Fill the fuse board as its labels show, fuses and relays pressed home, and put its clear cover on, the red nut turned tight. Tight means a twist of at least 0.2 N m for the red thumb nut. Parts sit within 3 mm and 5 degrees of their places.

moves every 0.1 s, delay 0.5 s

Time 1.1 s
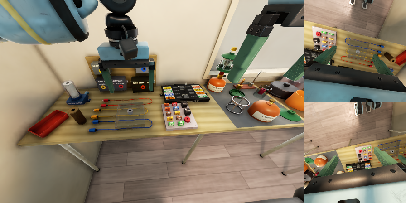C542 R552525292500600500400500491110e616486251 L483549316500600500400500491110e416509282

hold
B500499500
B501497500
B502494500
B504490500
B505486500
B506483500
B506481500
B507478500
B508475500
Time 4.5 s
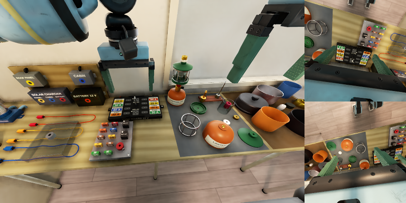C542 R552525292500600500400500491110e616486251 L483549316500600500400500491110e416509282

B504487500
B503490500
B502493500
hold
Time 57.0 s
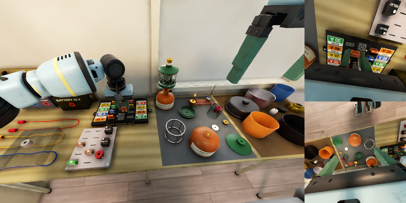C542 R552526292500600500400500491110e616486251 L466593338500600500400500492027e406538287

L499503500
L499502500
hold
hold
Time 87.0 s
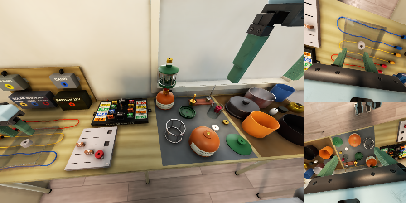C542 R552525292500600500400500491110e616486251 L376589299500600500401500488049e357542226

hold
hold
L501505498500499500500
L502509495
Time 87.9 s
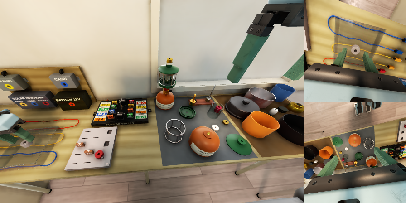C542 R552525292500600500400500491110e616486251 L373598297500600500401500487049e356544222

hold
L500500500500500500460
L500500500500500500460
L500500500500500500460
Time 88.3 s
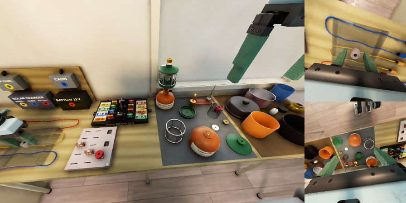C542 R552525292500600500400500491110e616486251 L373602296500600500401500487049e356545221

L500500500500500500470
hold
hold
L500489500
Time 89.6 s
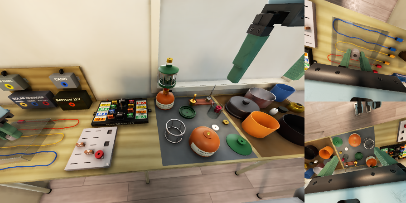C542 R552525292500600500400500491110e616486251 L374584296500600500401500487027e356543222

L548500530e520494543
L549500530500501500500e523492542
L548499530e526493540
L548500529500501499500e530495541
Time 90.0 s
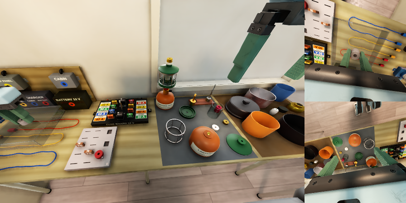C542 R552525292500600500400500491110e616486251 L389575306500600500401500487027e359538235

L548500530500502499500e532496538
L547500530e535496536
L548499529501501500500
L548499529501501500500
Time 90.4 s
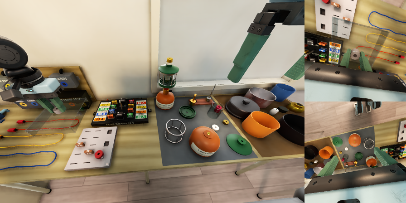C542 R552525292500600500400500491110e616486251 L410575319500600500401500489027e368536253

L548500529
L547501529500501500500
L539509525
L529518518501501500500
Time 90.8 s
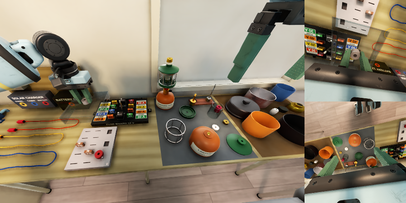C542 R552525292500600500400500491110e616486251 L430576332500600499400500491027e382534270

L515524510e514509507
L505523504e503509502
L500515500e498506500
L500506500
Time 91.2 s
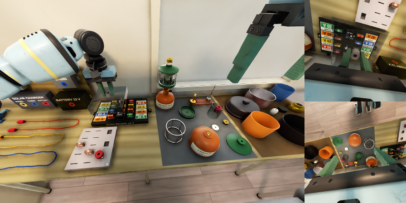C542 R552525292500600500400500491110e616486251 L451576345500600499400500492027e401534284

L499502500
L499502500
hold
hold
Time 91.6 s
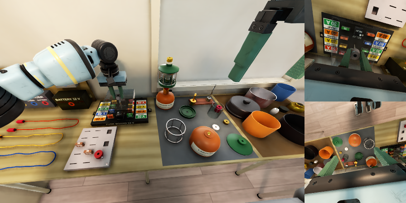C542 R552524292500600500400500491110e616486251 L457585348500600500400500493027e410536288

hold
L500501500
L499504500
L499507500
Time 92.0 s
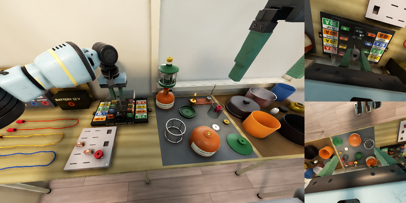C542 R552524292500600500400500491110e616486251 L456586348500600500400500493027e409537288

L500508500
L500506500
L500503500
hold
hold
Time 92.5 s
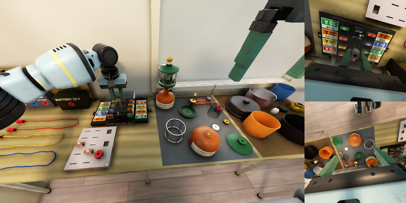C542 R552524292500600500400500491110e616486251 L456588348500600500400500493027e409538288

hold
L500500500
L501501500
L501503501
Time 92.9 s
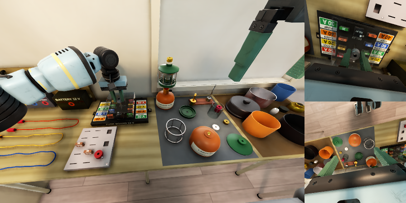C542 R552524292500600500400500491110e616486251 L456590348500600500400500493027e409539288

L500504501
L500504500
L500504500
L500505500
L500504500
L500504501
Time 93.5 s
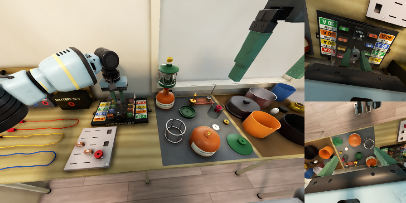C542 R552524292500600500400500491110e616486251 L456591348500600500400500493027e409540288

L500504501
L500505500
L500505500
L500505500
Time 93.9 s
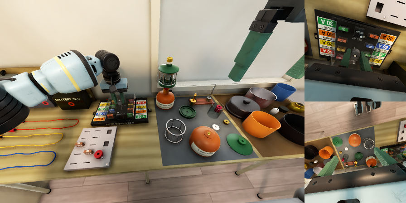C542 R552524292500600500400500491110e616486251 L456593348500600500400500493027e409541288

L500505501
hold
hold
hold
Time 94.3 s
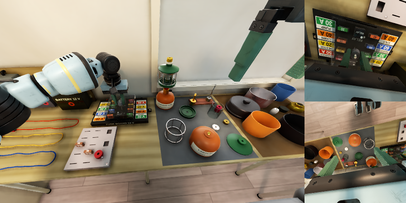C542 R552524292500600500400500491110e616486251 L456595348500600500400500493027e409542288

L500500501
hold
hold
hold
L500500500
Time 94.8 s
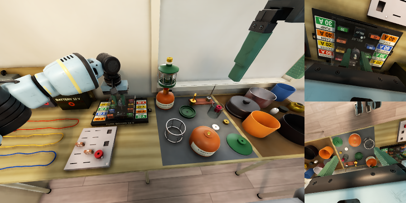C542 R552524292500600500400500491110e616486251 L456595349500600501400500493027e409542288

hold
hold
hold
L500500500500500500523
hold
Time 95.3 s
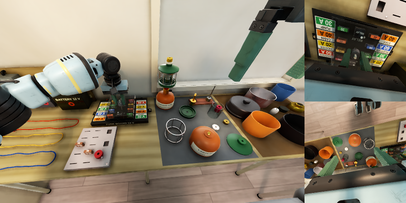C542 R552524292500600500400500491110e616486251 L456595348500600500400500493027e409542288

hold
hold
L500499500
L500493500
L500485499
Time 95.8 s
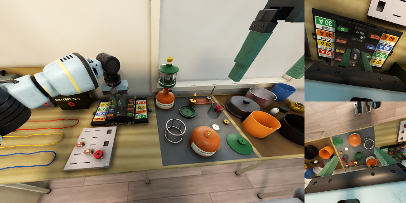C542 R552524292500600500400500491110e616486251 L456595348500600500400500493035e409542288

L499474492500499499500
L497469481500497500500
L494479466500495500500
L492494453500494500500e466496483
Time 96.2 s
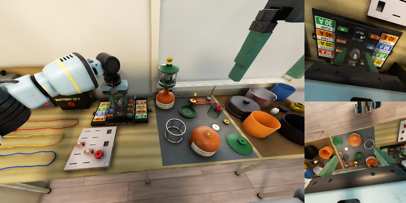C542 R552524292500600500400500491110e616486251 L456595348500600500400500493050e409542288

L491502448499493500500e463499479
L492504448499493500500e467500479
L492508448499494500500
L492508448500494500500
